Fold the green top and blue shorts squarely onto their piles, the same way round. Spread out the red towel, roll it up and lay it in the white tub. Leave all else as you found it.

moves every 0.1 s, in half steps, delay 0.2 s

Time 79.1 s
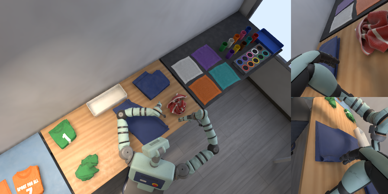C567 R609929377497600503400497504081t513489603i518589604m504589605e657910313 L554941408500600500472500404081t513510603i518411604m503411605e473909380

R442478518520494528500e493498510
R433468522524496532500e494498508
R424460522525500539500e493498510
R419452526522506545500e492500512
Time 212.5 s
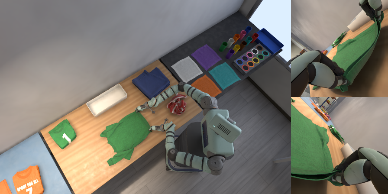C567 R505960407461592491410461481000t513535605i518541605m503538606e604907447 L537960364461592498592539506000t511464605i518459605m504459604e572897298

hold
hold
hold
hold
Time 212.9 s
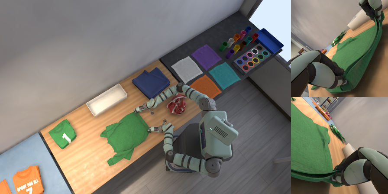C567 R503961406462592492410461480000t513535605i518541605m503538606e604906447 L535961363461592498592539506000t511464605i518459605m504459604e572897298

hold
hold
hold
hold
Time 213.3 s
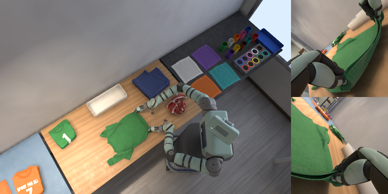C567 R504961406462592492410461480000t513535605i518541605m503538606e604906447 L535961363461592498592539506000t511464605i518459605m504459604e572897298

hold
hold
hold
R504502500 L504502500
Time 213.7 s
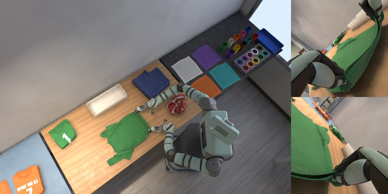C567 R504961406462592492410461481000t513535605i518541605m503538606e604906447 L536961363461592498592539506000t511464605i518459605m504459604e572897298

R510506503 L510508503e510520503
R511508505 L514510503e513526500
R511508505 L513508502e513522502
R512510504 L510508503
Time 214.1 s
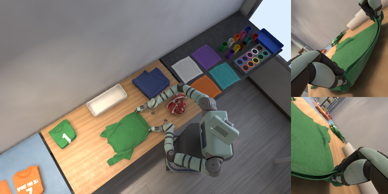C567 R505962407462592492410461481000t513535605i518541605m503538606e605907447 L537963364461592498592539506000t511464605i518459605m504459604e573899298

R512510504 L510510503500500500500
R508504502500498500500 L508504502
hold
hold
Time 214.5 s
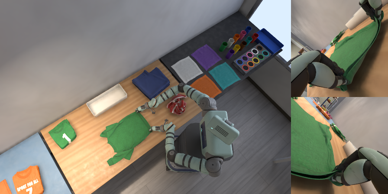C567 R507965408462592492410461480000t513535605i518541605m503538606e607909447 L539965365461592498592539506000t511464605i518459605m504459604e575903299

R501496498
Rt505536478i497476486m502488492 Lt507465478
R503494499501500498500t503524487i498488493m501498496 L503494499501498498500t504477488i498512494m500502498
R506492501t501495499i500513502m500517501 L504492500t502505498i500487501m499484501
R506492501501500498500t500474500i501527500m500532501 L506492501499500497500t501526500i500474500m499474501
R506492501502500496500t499469500i497527499m501527500 L508492502499500497500t502530501i500472500m500476501
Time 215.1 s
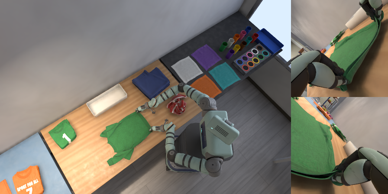C567 R507965408463592492410462480000t513536605i519542605m503539606e606908447 L539965365462592498592538507000t511464605i518459605m504459604e575903299

R505490503502500496500t499475500i498520498m501515498 L506492501500500496500i499479499m500483500
R505490503502500496500t500490499i499508499m500506498 L506492501t500511499i500491499
R506492501t500498500 L506492501501500498500t500503500i500498500
R506492501501500498500m500502500 L506492501501500498500m500499500
